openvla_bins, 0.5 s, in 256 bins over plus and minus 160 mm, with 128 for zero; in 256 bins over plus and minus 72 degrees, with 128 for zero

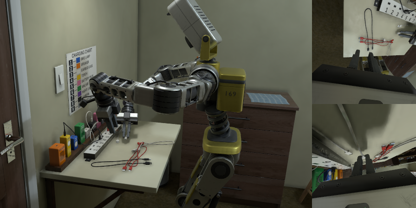R -153 161 1637, -3 87 -50, 100 3 0, 11. L -167 92 1258, 15 81 57, 20 -59 78, 26. Base. Camera 672, 3 -96 -29

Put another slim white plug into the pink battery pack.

129 27 101 157 131 127 0 128 128 128 128 128 128 60 128 128 128
